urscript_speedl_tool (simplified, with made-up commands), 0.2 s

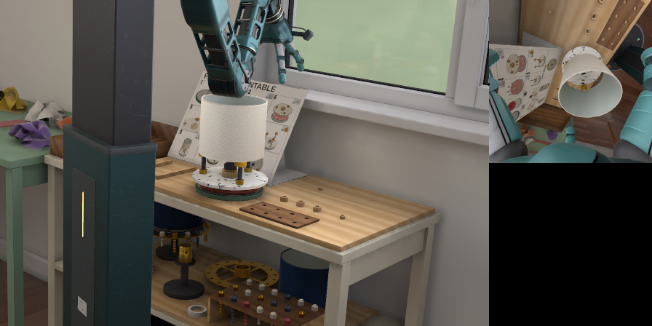R 94 328 2195, 0 100 3, -74 2 -67, 148, tips 0 -108 135, 94 54 138, -95 55 137. Base. Camera 1449, 1 25 97, 100 -6 0

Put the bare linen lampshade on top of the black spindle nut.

halt
